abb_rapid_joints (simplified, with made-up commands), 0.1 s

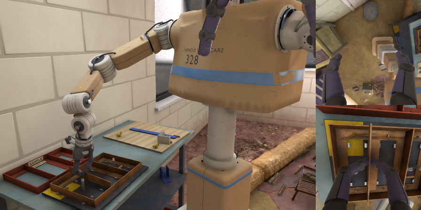R joints 64 26 -100 61 -69 -22 -75, 402 -351 902, 0 -25 -97, -93 -36 9, 0, tips 0 -5 144, 0 8 145. L joints 145 16 -146 70 -84 59 -151, 426 330 1388, 0 0 -100, 0 -100 0, 126, tips 0 75 146, 0 -74 147. Torso joints 712. Base. Camera 703 485 1391, -61 -75 -25, -77 64 -1
T_ROB_R: MoveAbsJ [64.3,26.2,-99.8,61.1,-68.8,-22.1,-75.1], v10, fine, tool0;
T_ROB_R: g_MoveTo 0.0;
T_ROB_R: Set_thumb [0.0,-4.6,143.9];
T_ROB_R: Set_index [0.0,7.9,145.3];
T_ROB_L: MoveAbsJ [145.3,16.1,-145.8,69.6,-84.3,59.1,-150.8], v10, fine, tool0;
T_ROB_L: g_MoveTo 126.1;
T_ROB_L: Set_thumb [0.0,74.6,146.0];
T_ROB_L: Set_index [0.0,-74.1,146.5];
Set_torso [712.0];
Set_base [0.0,0.0,0.0];

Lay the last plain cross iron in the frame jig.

T_ROB_R: MoveAbsJ [63.8,26.4,-99.6,58.4,-67.2,-18.9,-78.5], v150, fine, tool0;
T_ROB_R: g_MoveTo 0.2;
T_ROB_R: Set_thumb [0.0,21.7,126.1];
T_ROB_R: Set_index [0.0,-34.1,113.7];
T_ROB_L: MoveAbsJ [145.3,16.1,-145.8,69.7,-84.3,59.0,-150.8], v10, fine, tool0;
Set_base [0.1,0.1,0.0];
